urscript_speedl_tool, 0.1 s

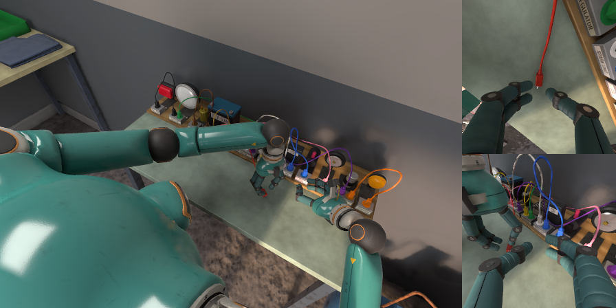R 256 622 393, -27 49 83, 95 1 30, 20, tips 0 -19 145, 12 18 147, -12 18 147. L 148 680 422, 5 99 -10, 93 -1 38, 20, tips 0 19 146, 12 -18 147, -12 -18 147. Base. Camera 729, 4 77 64, 100 -5 0

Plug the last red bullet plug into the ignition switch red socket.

speedl(in_tool([0.000, 0.000, 0.000, 0.00, 0.00, 0.00]), a=5) # right
rq_move(215) # right
set_thumb([0.000, 0.000, 0.000]) # right
set_index([0.000, 0.000, 0.000]) # right
set_middle([0.000, 0.000, 0.000]) # right
speedl(in_tool([0.046, 0.007, 0.046, 0.09, -0.03, 0.13]), a=5) # left
rq_move(214) # left
set_thumb([0.000, 0.000, 0.000]) # left
set_index([0.000, 0.000, 0.000]) # left
set_middle([0.000, 0.000, 0.000]) # left
set_base([0.000, 0.000, 0.00])
